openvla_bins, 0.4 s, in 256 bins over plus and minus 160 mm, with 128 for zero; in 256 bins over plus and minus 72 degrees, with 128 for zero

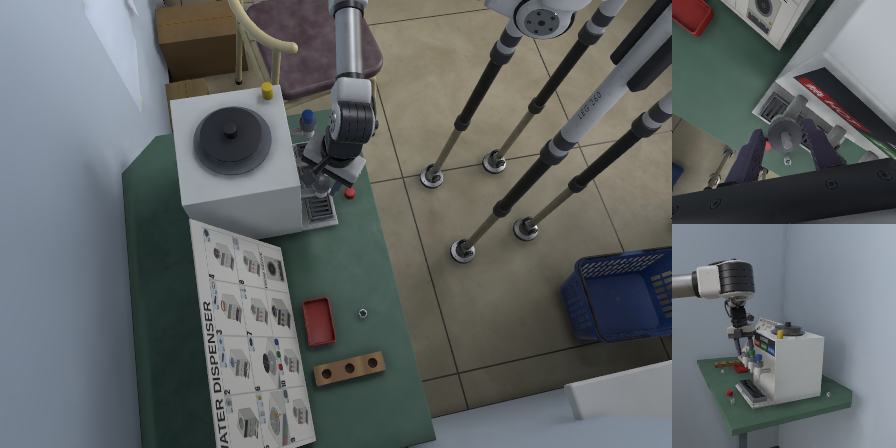R -29 -86 1046, -25 38 89, -87 -49 -3, 47. Base. Camera 1121, 5 -35 -94

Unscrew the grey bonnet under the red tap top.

128 128 128 112 152 183 108 128 128 128
